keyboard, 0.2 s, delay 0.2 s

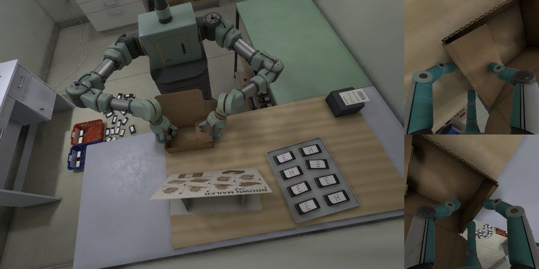R -289 838 404, 0 100 -1, -100 0 -9, 50, tips 0 -33 146, 29 16 147, -29 16 146. L -70 873 432, -38 92 -4, -92 -38 -9, 70, tips 0 44 147, 37 -22 147, -37 -21 147. Base. Camera 1785, -12 90 42, 99 13 0

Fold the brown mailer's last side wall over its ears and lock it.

R> z8 L> d2 f4 w1 x8 index -2 1 0 middle 1 1 0
